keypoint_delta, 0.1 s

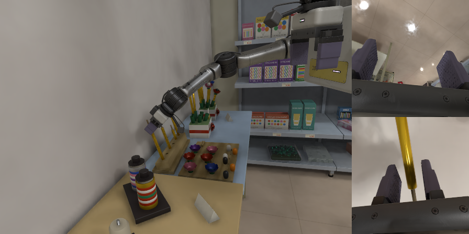R -137 323 891, -69 71 15, -22 -1 -98, 34. L 298 59 507, 0 100 0, -1 0 100, 94. Base. Camera 525, -3 30 95, 100 9 0

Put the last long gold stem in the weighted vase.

R492510502499499500499499500 L500500500 B500500500
